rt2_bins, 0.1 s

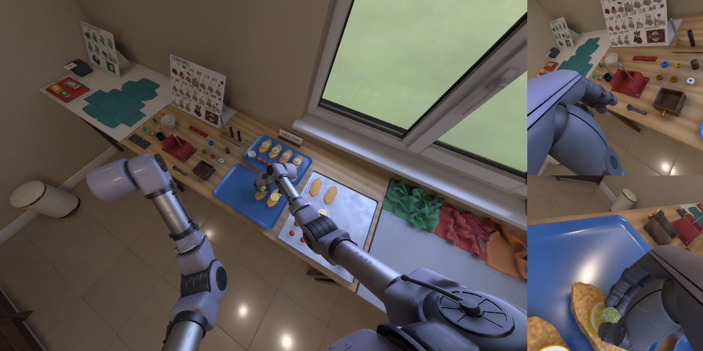R 576 -191 46, 0 0 -100, 56 83 0, 18, tips 15 30 125, 22 62 125, 5 63 126, -12 41 61, -27 38 55. L 608 166 390, 0 0 -100, -100 0 0, 96, tips 15 12 123, 26 -105 124, 5 -106 125, -16 -106 122, -40 -102 103. Base. Camera 219 -28 913, 44 -20 -88, -42 -91 0

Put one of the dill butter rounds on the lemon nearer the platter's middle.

0 128 128 128 128 128 128 207 128 126 128 128 130 128 128 130 128 128 128 128 128 128 128 128 128 128 128 128 128 0 128 128 128 128 128 128 128 128 128 128 128 128 128 128 128 128 128 128
